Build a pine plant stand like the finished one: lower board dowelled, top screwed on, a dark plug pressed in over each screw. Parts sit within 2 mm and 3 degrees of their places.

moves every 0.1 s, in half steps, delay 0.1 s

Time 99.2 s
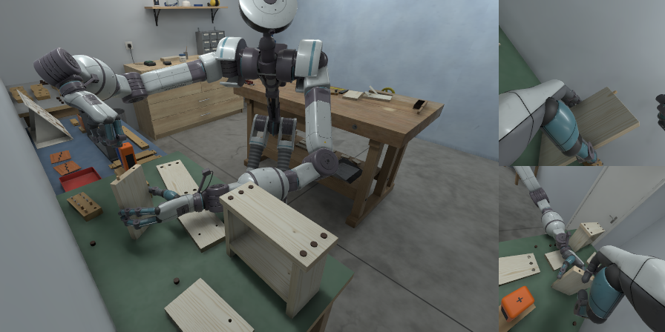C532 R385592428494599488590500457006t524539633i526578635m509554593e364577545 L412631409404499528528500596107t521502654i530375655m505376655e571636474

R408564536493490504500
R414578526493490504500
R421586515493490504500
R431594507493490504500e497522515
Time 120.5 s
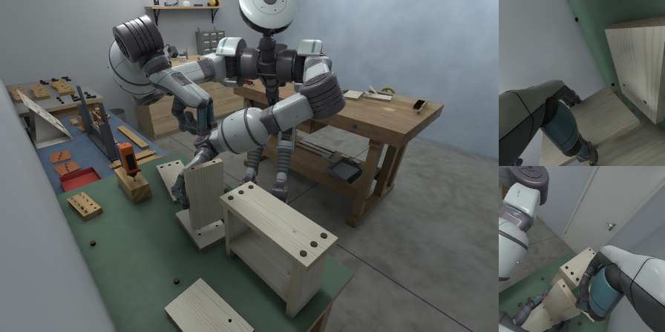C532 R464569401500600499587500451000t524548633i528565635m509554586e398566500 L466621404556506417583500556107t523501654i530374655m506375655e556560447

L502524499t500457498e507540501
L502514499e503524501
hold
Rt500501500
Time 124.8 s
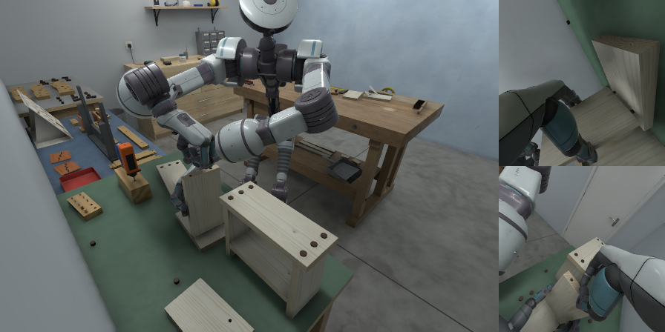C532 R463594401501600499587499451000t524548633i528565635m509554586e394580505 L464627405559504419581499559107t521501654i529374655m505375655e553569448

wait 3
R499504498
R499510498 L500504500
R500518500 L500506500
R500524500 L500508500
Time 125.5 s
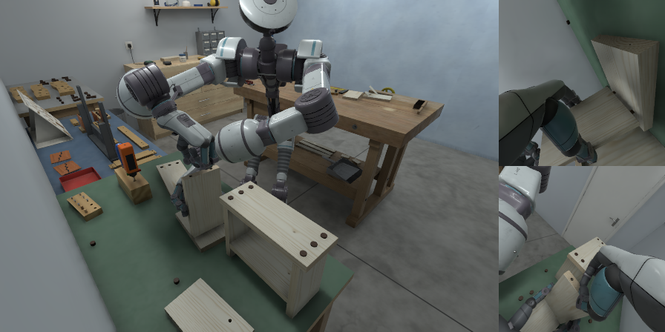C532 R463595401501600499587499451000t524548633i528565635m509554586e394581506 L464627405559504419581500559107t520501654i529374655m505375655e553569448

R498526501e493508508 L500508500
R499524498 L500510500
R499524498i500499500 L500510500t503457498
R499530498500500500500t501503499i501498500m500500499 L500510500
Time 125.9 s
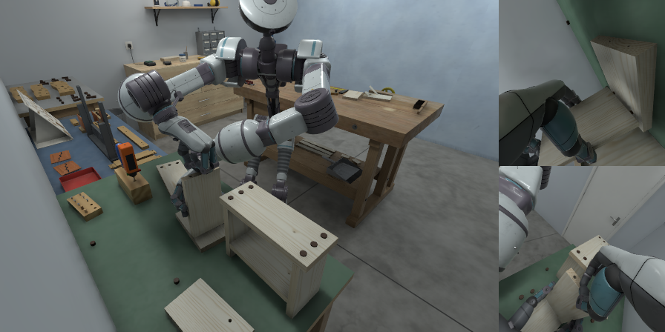C532 R463599401501600498587498450000t524548633i528564634m509554586e394582506 L464628405559504419581500559107t520501654i529374655m505375655e553570448

R497536499i501497500m500501497 L499510498
R497542499i500497500
R497548499501500502500m500500497
R496552498m500500498
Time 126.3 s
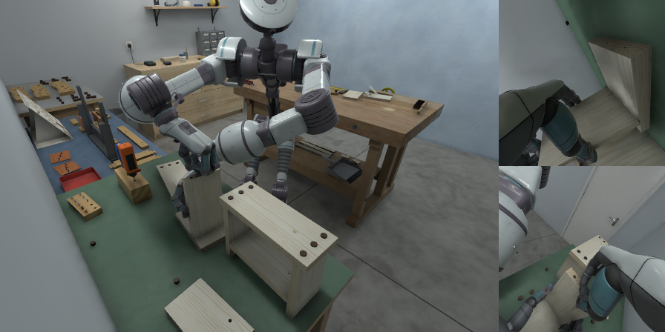C532 R464600402502600497587497450000t524548632i528564633m509555582e393584507 L465629405559504419581500559106t521501654i529374655m505375655e552570448

R496552498t501503500
R496552498
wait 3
R496544498t501502501i500499502
R496536498t501498502i499505503m500500503
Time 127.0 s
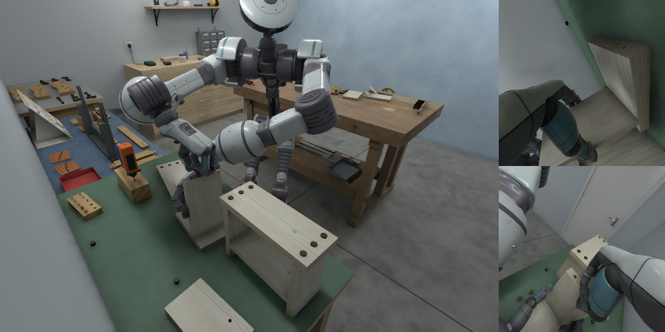C532 R464600402502600497586497450000t524548631i528564632m509555581e393584507 L465629405559504419581499559106t521500654i529373654m505375655e552571448

R496520498t500493502i498511503m500499509
R496502498t501491503i498513504m500499506
R497478499t501489503i498513504m500500503
R496456500t500491503i498511504m500500503e497470495
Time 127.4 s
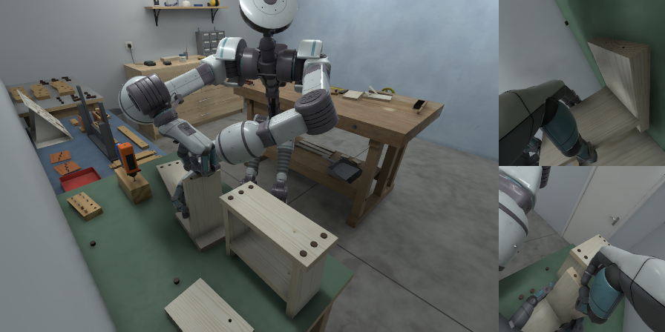C532 R463598402501600498587498450006t525539633i526577635m509554588e393583507 L464629405559504419581499559107t521501654i529374655m505375655e553570448

R482440501499504503500t500497501i499504501m500500505
R462440506498508504500t500501500i500499500
R434452510498512504500
R409464515498514504500
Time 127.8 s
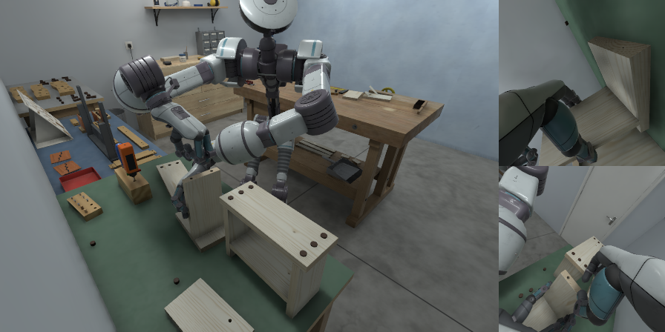C532 R456587403499600497584499446007t524539634i526578636m509554593e390576508 L465629405559504419581499559107t521501654i529374655m505375655e552570448

R393476517496516505500e448482550
R386488518496516505500
R384498518497518506500
R386506518497518506500
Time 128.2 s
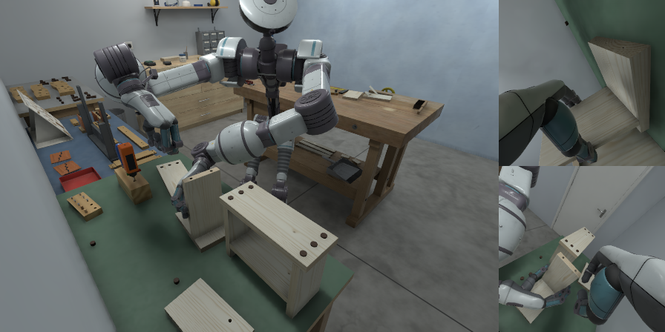C532 R430584407494600494576501435006t524539634i526578636m509554593e380574519 L465629405559504419581499559107t521501654i529374655m505375655e553570448

R388508517497516506500e456496557
R386514518497516506500e459498558
R385520517497518506500e463500556
R388526517496518505500e465506556
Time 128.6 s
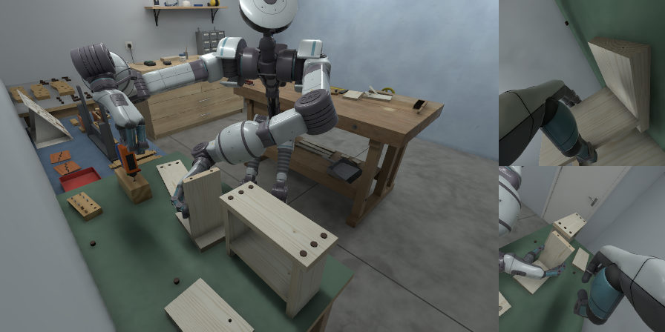C532 R410586410490599493569502428006t524539634i526578636m509554593e371574531 L464629405559504419581499559107t521501654i529374655m505375655e552570448

R390532516496516505500e468510557
R390536516497516506500e472510555
R393544517497516506500e474510552
R396548515497518506500
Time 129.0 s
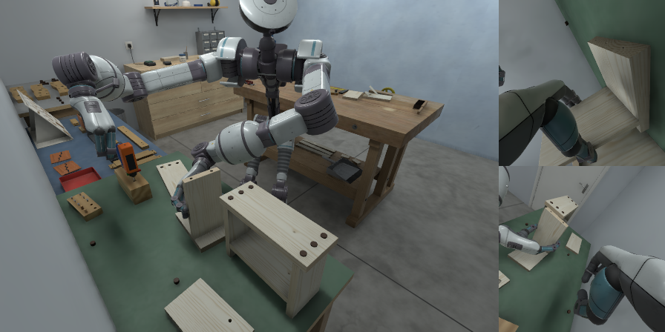C532 R384594415485599491559502419006t524539634i526578636m509554593e365576541 L465629405559504419581499559107t521501654i529374655m505375655e553570448

R400558515495518507500
R405566515495516507500
R413574513494516506500
R421582510496518505500e487518542
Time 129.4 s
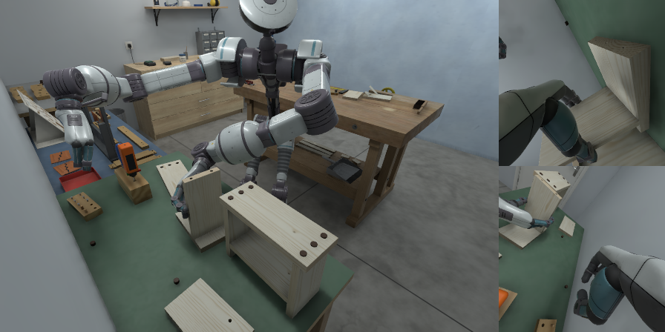C532 R367605417481598490550501413006t524539634i526578636m509554593e362580551 L464629405559504419581499559107t521501654i529374655m505375655e553570448

R431594509497518506500
R443598509497516506500
R459602505494516506500
R470598503494514506500
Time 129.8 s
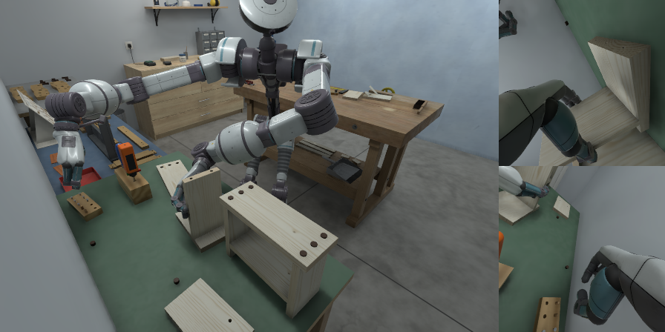C532 R355625419476597490539501408006t524539634i526578636m509554593e360585558 L464629405559504419581499559107t521501654i529374655m505375655e553570448

R485590502496512505500
R493576499498508504500
R499562498
R500550500e502510503
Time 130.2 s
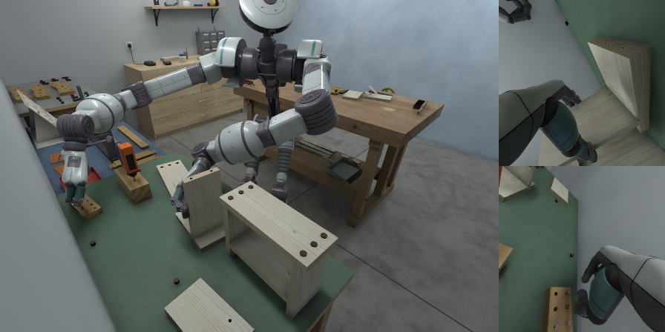C532 R352641419473596490533500406006t524539634i526578636m509554593e361591560 L464629405559504419581499559107t521501654i529374655m505375655e553570448

R500536500500502500500
R498522501
hold
R499506498
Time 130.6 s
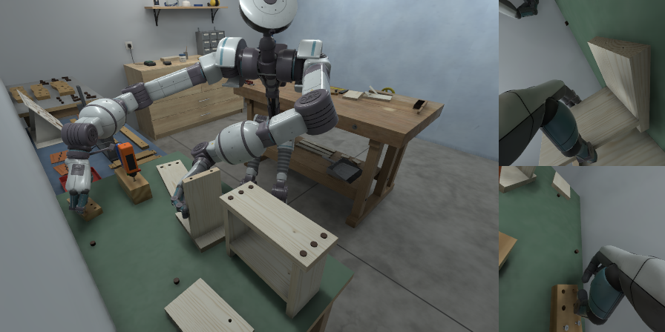C532 R352646420473596490532500405006t524539634i526578636m509554593e361592560 L464629405559504419581499559107t521501654i529374655m505375655e552570448

R499502498
hold
Lt503457499i499525505
hold
hold
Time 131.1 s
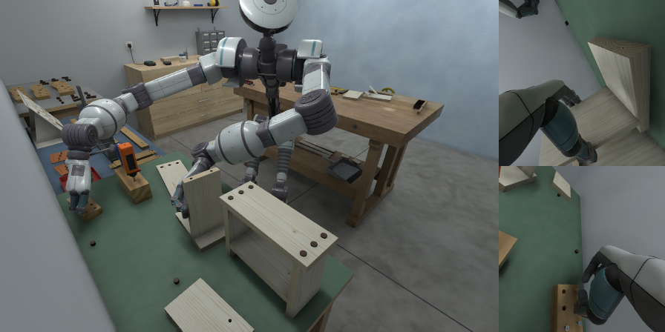C532 R352646419473596490532500405006t524539634i526578636m509554593e361592560 L464629405559504419581499559107t521501654i529374655m505375655e552570448

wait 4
R499502498
hold
hold
hold
R500504500
R498508501
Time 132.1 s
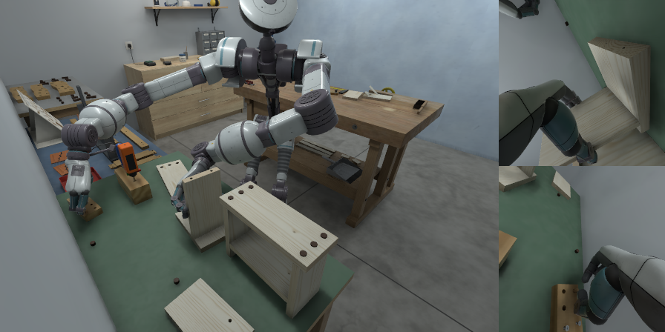C532 R352646419473596490532500405006t524539634i526578636m509554593e361592560 L464629405559504419581499559107t521502654i529374655m505376655e552570448

R498516504
R496522505
R497524502
R499520498
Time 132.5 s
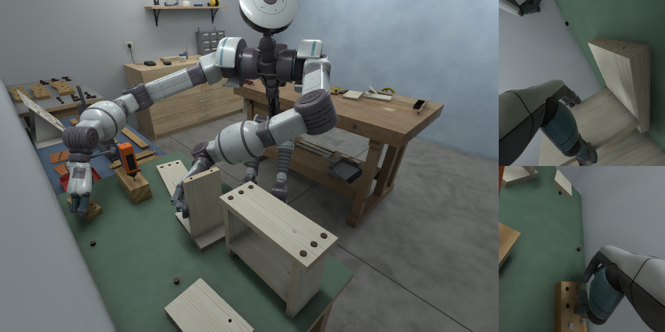C532 R351650420473596491532500405006t524539634i526578636m509554593e362594561 L464629405559504419581499559107t521502654i529374655m505376655e552570448

R501516497
R500512500
hold
hold
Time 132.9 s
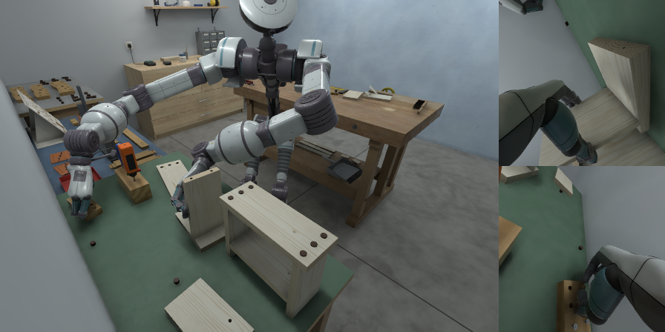C532 R352652420473596490532499405006t524539634i526578635m509554593e362595561 L464629405559504419581499559107t521502654i529374655m505376655e552570448

R500508500i500499500
hold
hold
hold
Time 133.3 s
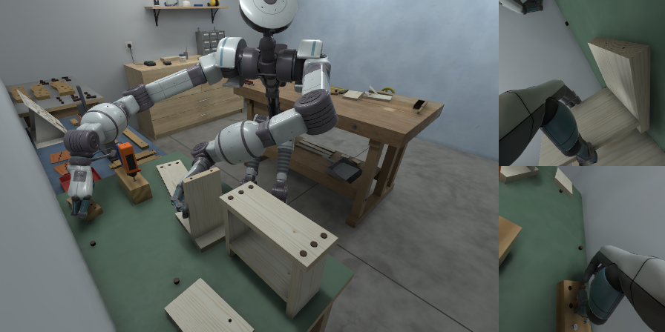C532 R352652420473596490532499405006t524539634i526577635m509554593e362595560 L464629405559504419581499559107t521502654i529374655m505376655e552570448

R501506502t500503500i500497501
R499504503t500505500i501496501
R500504504i501496501
Rt500504499i501495500
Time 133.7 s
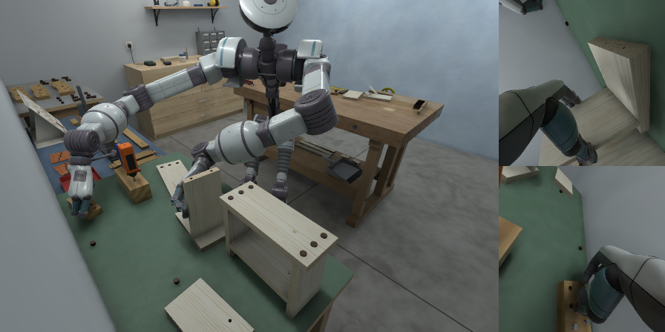C532 R352652420473596490532499405000t524543634i527574635m509554593e362595561 L464629405559504419581499559107t521502654i529374655m505376655e552570448

R499504503t500503500i500495500
Rt500503500i500495500
Rt500499500i500499500
Rt500500498m500500499
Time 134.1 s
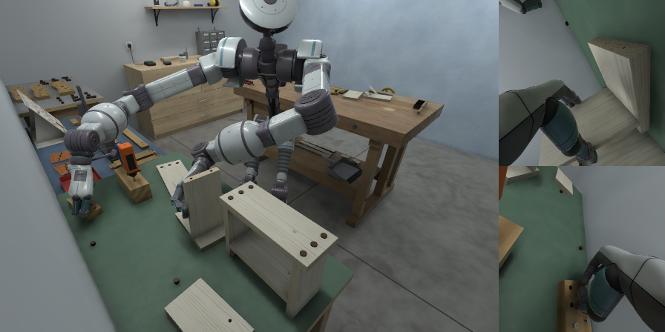C532 R352652420473596490532499405000t524545634i527569635m509554593e362595561 L464629405559504419581499559107t521502654i529374655m505376655e552570448

Rt500502498i500498499m500499496
hold
Rm500500496
Ri500497499m500500496
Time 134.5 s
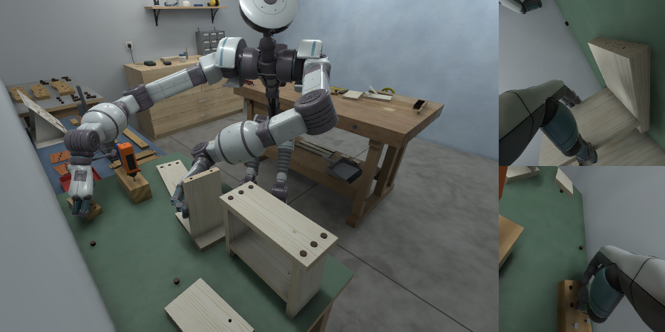C532 R352652420473596490532500405000t524545632i527569635m509553589e362595561 L464629405559504419581499559107t521502654i529374655m505376655e552570448

Rt500502499m500500496
Rm500500496
Rm500500496
R499502498
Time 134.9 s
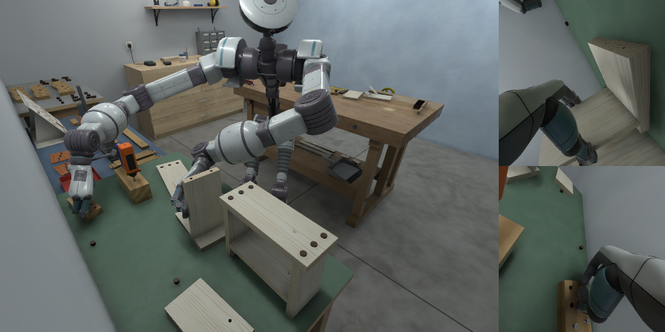C532 R352652420473596490532500405000t524545632i527569635m509554583e362595561 L464629405559504419581499559107t521502654i529374655m505376655e552570448

R499498498m500501498
R499494498 Lt504455498i500524504m501518499
R500488500t500502500i500499499m500501499
R500484500t500501501i500499500m500500501
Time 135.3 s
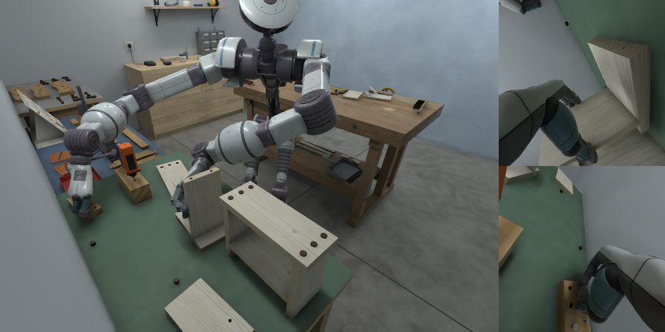C532 R352651420473596490533500405000t524546632i527569635m509555581e362594561 L464629405559504419581499559107t521502654i529375655m505376655e552570448

R499482498m500500502
R499480498m500500503
R499474498t501502499i501498499
R500468500
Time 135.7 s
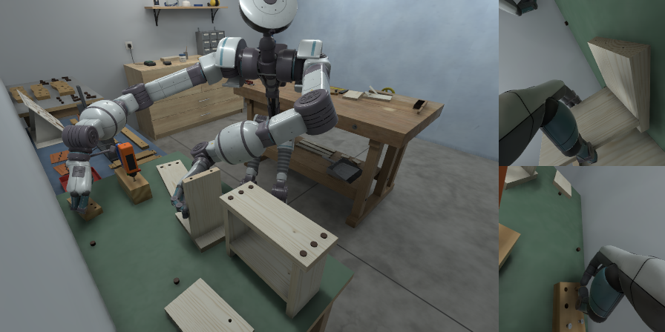C532 R352646420473596490532500405000t524545633i527569635m509555584e361593561 L464629405559504419581499559107t521501654i529374655m505376655e552570448

R502458499i500498499m500500501
R503448498
R506430499e492470498
R512414498
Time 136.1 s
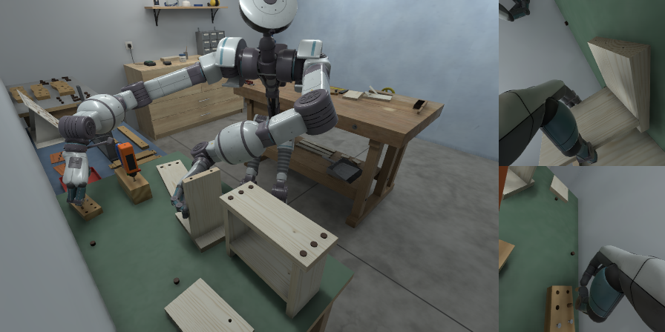C532 R352636420473596490533499405000t524546633i527569635m509555585e360589561 L464629405559504419581499559107t521501654i529374655m505376655e552570448

R521402497
R535396496
R545396495
R558400493e502468478
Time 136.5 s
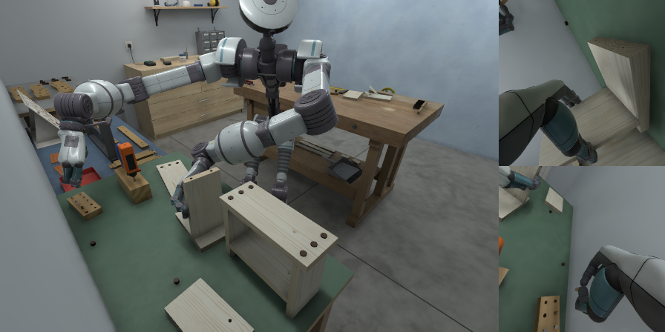C532 R359615420473596490533499405000t524546633i527569635m509555585e359583559 L464629405559504419581499559107t521501654i529374655m505376655e552570448

R569406491e503466473
R579412490
R590424488
R596432487
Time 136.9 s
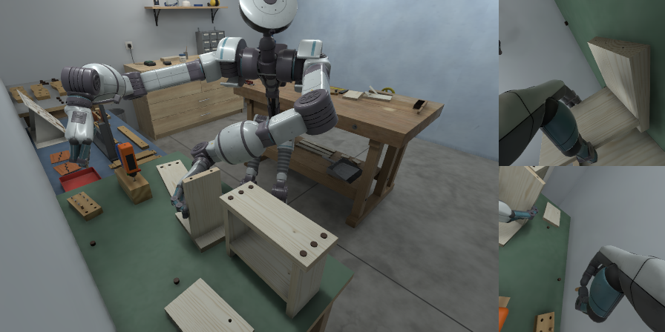C532 R375597418473596490533499405000t524546633i527569635m509555585e361577552 L464629405559504419581499559107t521501654i529374655m505375655e552570448

R601438487
R605446486
R609452486500498500500i500497499e522480449
R611460485t500503499m500500499e523478448
